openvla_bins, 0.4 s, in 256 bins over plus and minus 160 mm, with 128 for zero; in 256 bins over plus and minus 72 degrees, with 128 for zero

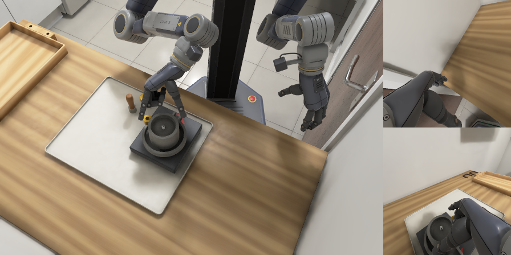R -79 -34 829, 4 92 38, -100 7 -4, 68, tips 15 -9 124, 15 103 125, 6 43 74, -10 41 66, -21 39 59. L 283 -48 862, -18 35 92, -51 -83 22, 96, tips 15 11 123, 21 -104 125, 4 -104 126, -13 -105 122, -28 -103 103. Base. Camera 834, 1 -50 -87

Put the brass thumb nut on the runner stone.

128 124 125 128 128 128 179 128 128 128 128 128 128 128 128 128 128 128 128 128 128 128 128 128 128 128 128 128 255 128 128 128 128 128 128 128 128 128 128 128 128 128 128 128 128 128 128
